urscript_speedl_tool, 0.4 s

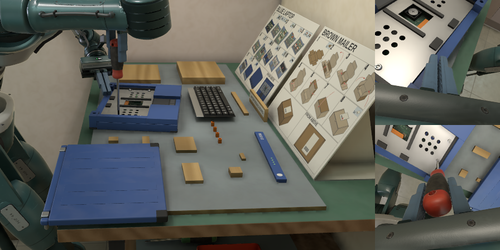R -168 302 1211, 1 100 1, 68 0 -73, 33. L -229 457 1399, 34 56 -75, -91 0 -41, 3. Base. Camera 506, 1 37 93, 100 -3 0

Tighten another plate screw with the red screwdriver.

speedl(in_tool([-0.001, -0.003, 0.017, -0.01, 0.00, 1.33]), a=5) # right
rq_move(213) # right
speedl(in_tool([0.000, 0.000, 0.000, 0.00, 0.00, 0.00]), a=5) # left
rq_move(240) # left
set_base([0.000, 0.000, 0.000])
